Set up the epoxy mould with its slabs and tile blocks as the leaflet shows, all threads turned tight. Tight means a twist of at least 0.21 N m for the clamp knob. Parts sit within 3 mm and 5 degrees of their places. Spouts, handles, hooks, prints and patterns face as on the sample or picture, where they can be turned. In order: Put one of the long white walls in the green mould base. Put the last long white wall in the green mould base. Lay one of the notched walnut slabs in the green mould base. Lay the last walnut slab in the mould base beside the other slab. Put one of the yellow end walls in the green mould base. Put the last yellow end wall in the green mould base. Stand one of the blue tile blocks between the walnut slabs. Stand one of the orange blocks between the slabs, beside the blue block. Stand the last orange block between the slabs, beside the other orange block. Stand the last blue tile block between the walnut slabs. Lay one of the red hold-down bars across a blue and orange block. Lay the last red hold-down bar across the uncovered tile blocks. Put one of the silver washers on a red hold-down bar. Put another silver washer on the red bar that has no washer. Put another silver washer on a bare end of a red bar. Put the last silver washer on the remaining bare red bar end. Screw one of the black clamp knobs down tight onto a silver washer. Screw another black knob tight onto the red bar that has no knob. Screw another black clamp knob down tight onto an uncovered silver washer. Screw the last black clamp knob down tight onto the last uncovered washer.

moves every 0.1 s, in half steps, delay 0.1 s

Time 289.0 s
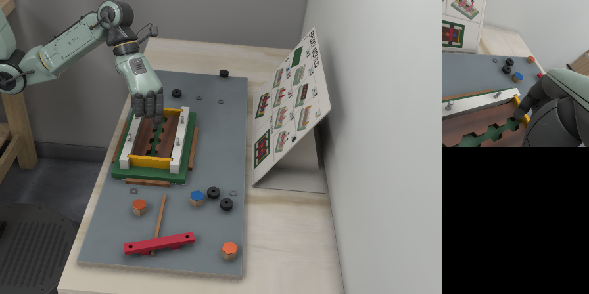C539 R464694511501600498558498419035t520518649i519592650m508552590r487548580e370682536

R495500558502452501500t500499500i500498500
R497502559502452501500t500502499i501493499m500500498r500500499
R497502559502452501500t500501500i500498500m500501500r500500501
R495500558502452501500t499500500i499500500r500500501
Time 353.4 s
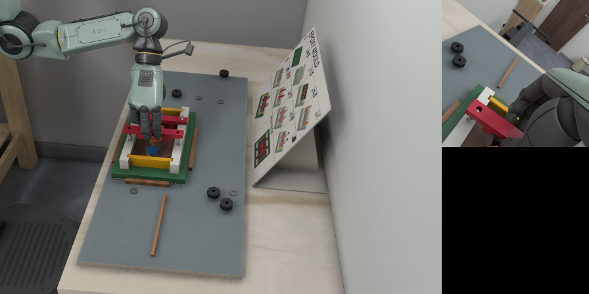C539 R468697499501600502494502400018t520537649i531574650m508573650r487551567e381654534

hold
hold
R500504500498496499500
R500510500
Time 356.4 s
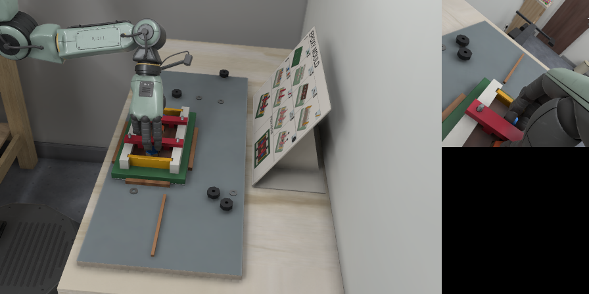C539 R468704499501600501497501400030t520531649i531580650m508580650r487550569e379655535

Rr500499507
R500496500r500499506
R500478500
R500460500
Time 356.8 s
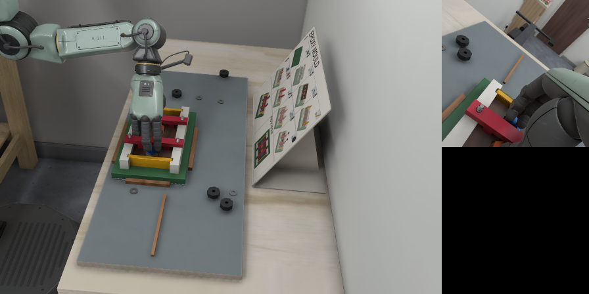C539 R468703499501600501497501400033t520530649i531582650m508582650r487548578e379655535

R500454500r500500501
R498458499
R500474500
hold
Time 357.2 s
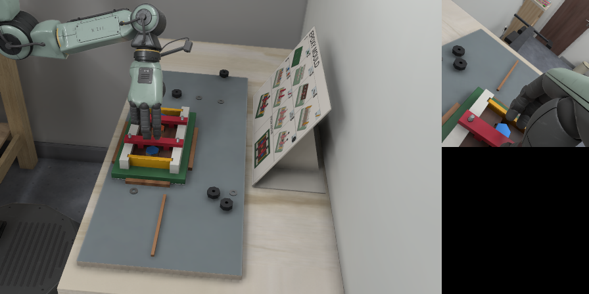C539 R468694499502600500497501400033t520530649i531582650m508582650r487548580e380655535

hold
hold
hold
Rt500496500i499506501m499495497
Rt499483502i496520503m498480483
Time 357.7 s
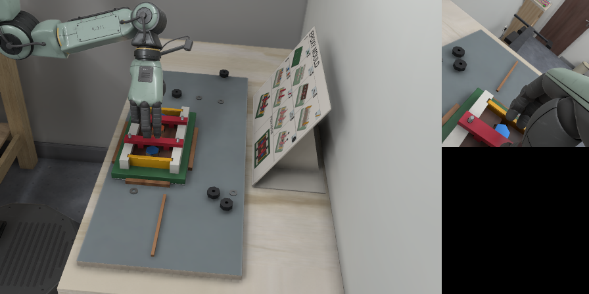C539 R468694499501600501497501400033t520530649i531582650m508582650r487548580e380655535

Rt500468501i493533501m499474464
Rt500464498i493533497m500478451
Rt501473496i493522495m502490459
Rt500486497i495510497m501497480
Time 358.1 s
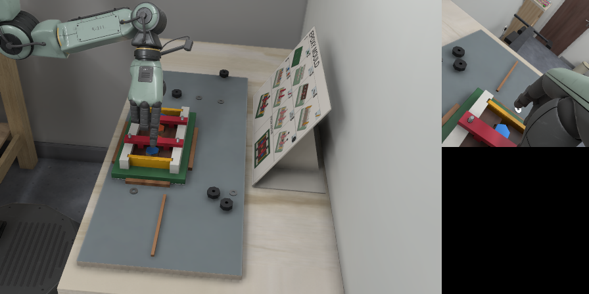C539 R468694499501600501497501400070t519496650i524617651m507553605r487548580e380655535

Rm501499493
Rm500500496
hold
R501500503t500501500i499494501
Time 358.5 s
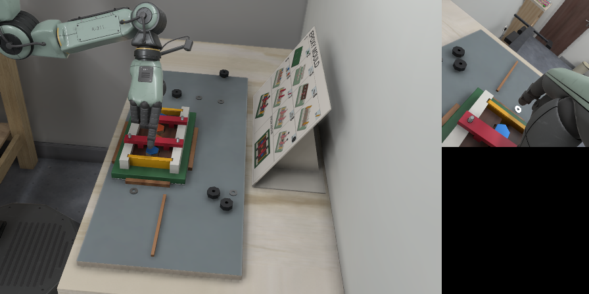C539 R468694499501600501497501400083t519487648i520625648m508552590r487548580e380655535

R507500522500492500500t500505501i499490501
R517502545500480500500t500508501i499488501
R526504572500470500500t500510501i500489501
R534506592500462500500t500510500i500490500
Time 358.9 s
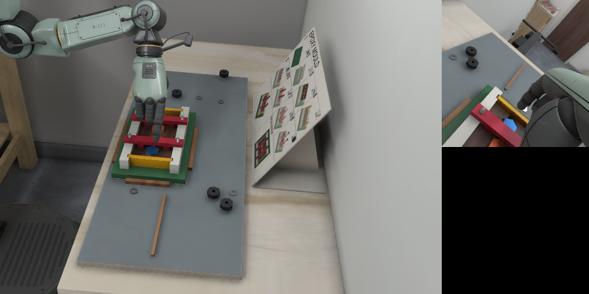C539 R471694506501600501507500400070t519494649i519613650m508552589r487548580e380655536

R537506600500458500500t500510500i500489499
R538504602500456500500t500511500i500490493
R538504602501456498500t500510499i501490488
R538504602501456498500t500510493i502491484
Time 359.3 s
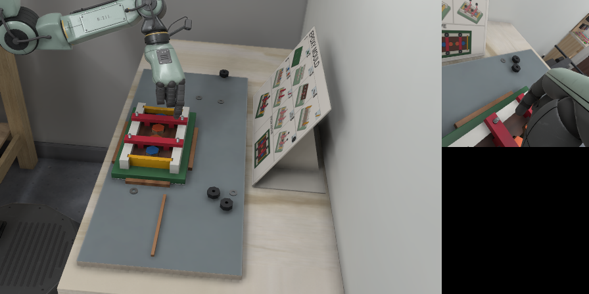C539 R479695528500600500538500408050t519507649i519598646m508552589r487548580e380655541

R538506604503456499500t501511486i502491487
R540506605503456499500t502511482i502491493
R540504603501456498500t502508486i502491497
R538506602500456500500t501508493i500497499
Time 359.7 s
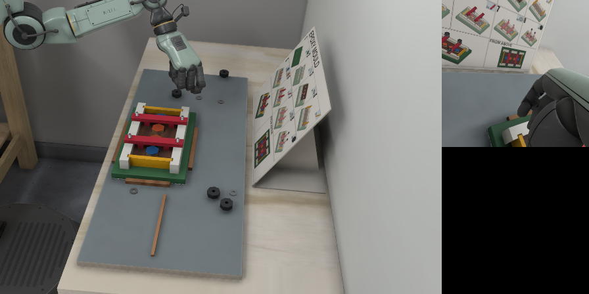C539 R487697551500600500567500425029t521521633i522586631m508552589r487548580e382654546

R537516595502458501500t500509498i500497500
R533528583503464499500t499499502i500499500
R521538553503478499500t500498502i501496499m500500497r500501497
R509538522503490499500t500496499i500499500m500500501r499500500
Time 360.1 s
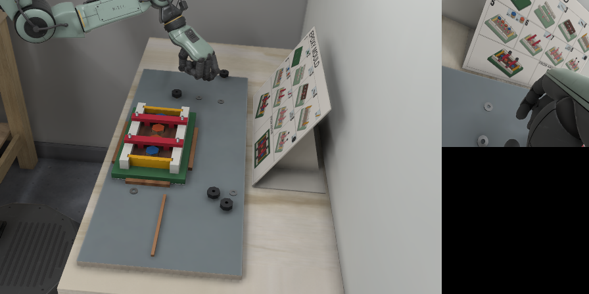C539 R494701571500600499585500448021t521527630i523582630m508552589r487548580e386651551

R502526505t501502498m500500501r500500501
R501510498t501506498
R501502498t500503499i500499499
Rt501503499i501496499m500500497r500500498
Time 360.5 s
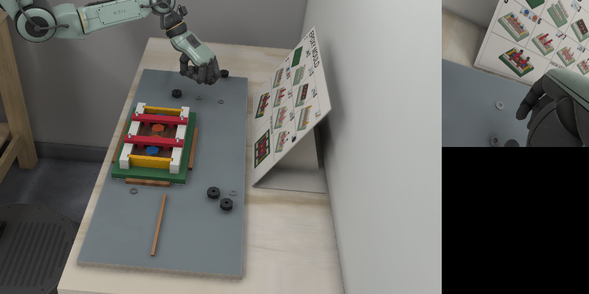C539 R495706572500600500586500450019t522529629i523581630m508552590r487548580e387651552

Rt500501500i500499500m500501500r499500500
Rm500500501r499500500
R500502500t500502501i500502501r500500501
R500516500i500501500
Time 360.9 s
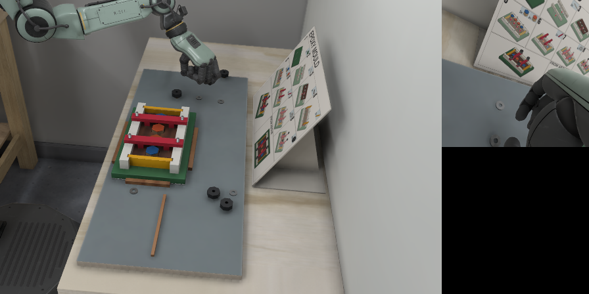C539 R495706572500600501586500450017t523530628i523580630m508553589r486548579e387651552

R502532501
R503546499
R503552499
R502546501
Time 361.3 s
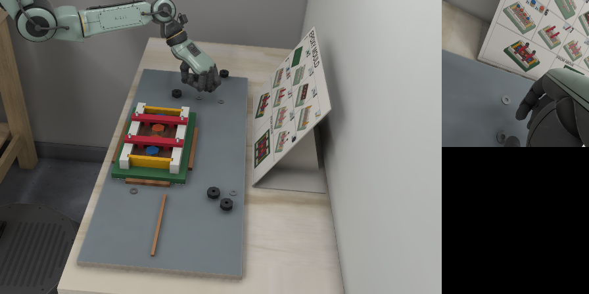C539 R496716572500600500586500450016t523532629i523580630m508552590r486548580e387651552

R500534500
R500522500
R500512500t500502499i500499500
R500506500t499505499i500495500
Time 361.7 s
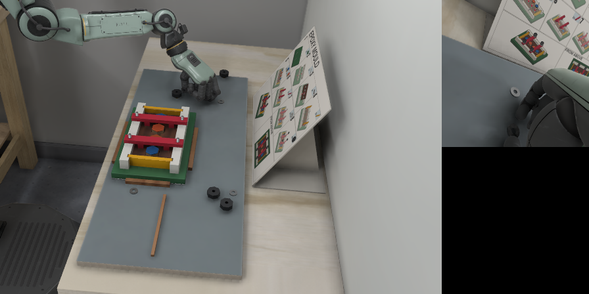C539 R496721572500600500586500450016t523532629i523580630m508552590r486548580e388651552

hold
Rt500503500
Ri500495500
Rt500501500
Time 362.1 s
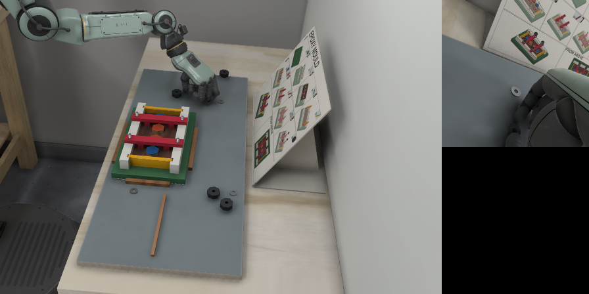C539 R496722572500600501586500449009t522537628i524576630m508552590r486548580e388650552

Rt500502500i501496500
Rt500503500i501496500
Rt500503500i500496500
Rt500503500i500496500
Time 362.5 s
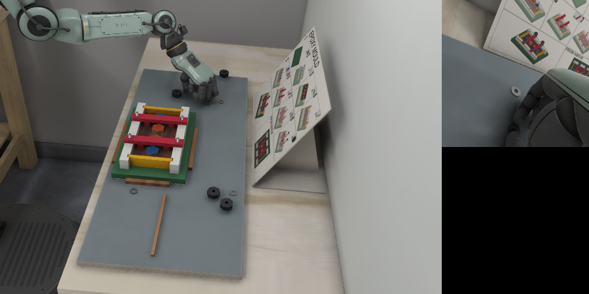C539 R496722572500600501586500450004t522539629i525571630m508552590r486548580e388651552

Rt500500499i500499499m500500499r500500499
Ri500499499m500500497r500500498
Rr500500497
Rt500502500i500498500m500500497
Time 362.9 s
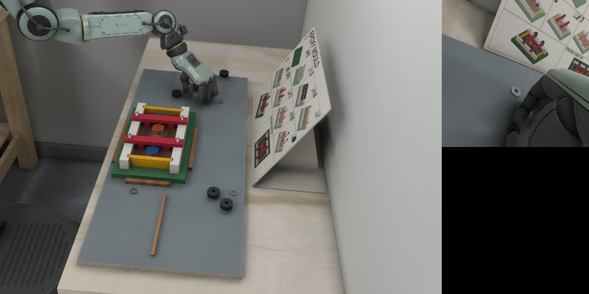C539 R496722572500600501586500450005t522538628i524571630m508552588r486548578e388651552

Rt500502500m500500498r500501498
R500496500m500500498
R500492500
R500486500
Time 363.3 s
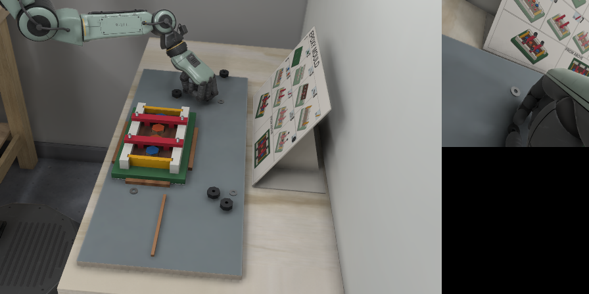C539 R496721572500600501586500450005t522538629i524571631m508552585r486549576e388651552

R500482500
R500482500
R500482500
R500490500
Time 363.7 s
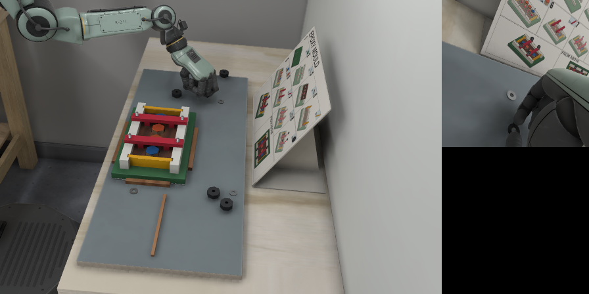C539 R496717572500600501586500450004t522538629i524571631m508552585r486549576e387651552

hold
hold
R500478500
R499452497
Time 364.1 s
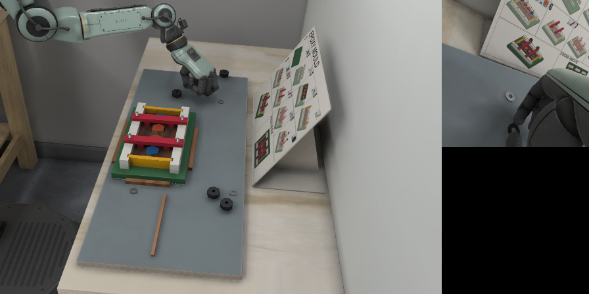C539 R496715572500600501586500450004t522538629i524571631m508552585r486549576e387651552

R491430490
R481420478500502500500
R460440453500504500500
R447468437499504502500
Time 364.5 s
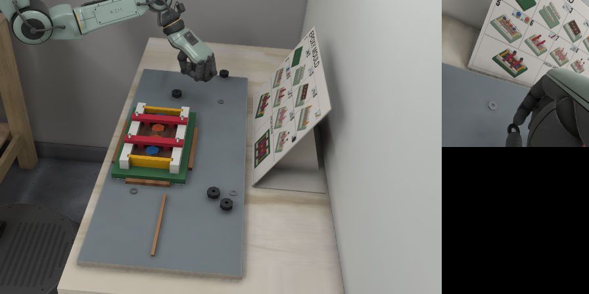C539 R493701569501600501586499449004t522538629i524571631m508552585r486549576e385652550

R461488455499504502500
hold
hold
hold
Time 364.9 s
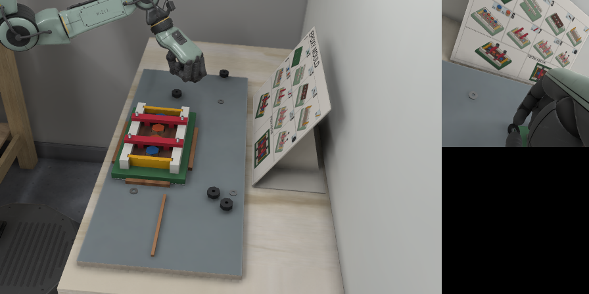C539 R486698561501600501585500447004t522538629i524571631m508552585r486549576e377655546

hold
hold
R497498497
hold
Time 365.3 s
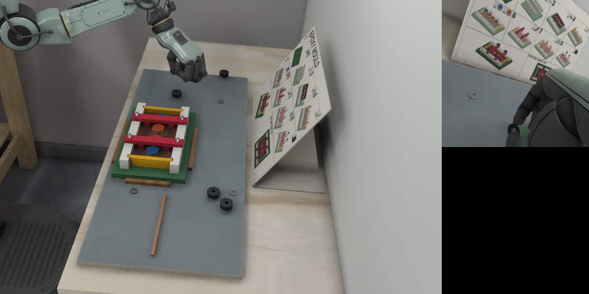C539 R486698561500600500585500447004t522538629i524571631m508552585r486549576e377655546

hold
hold
hold
R501498498e502510501
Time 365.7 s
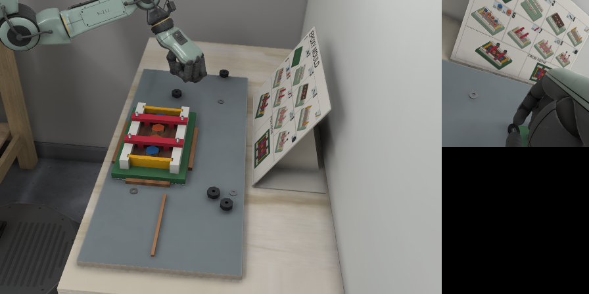C539 R486698561500600500585500447004t522538629i524571631m508552585r486549576e377655546

Re504520501
R500498500e504526501
Re506528502
R500500500e506528502
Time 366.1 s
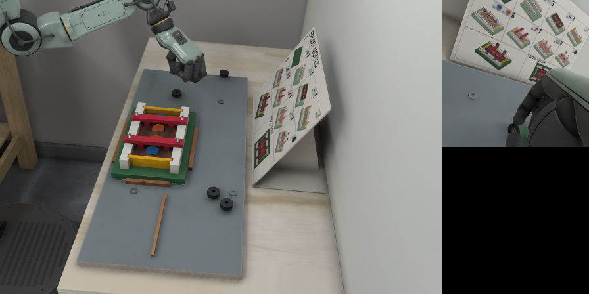C539 R486698561501600501585500447004t522538629i524571631m508552585r486549576e378659546

Re506524502
R500502500
hold
R500500500
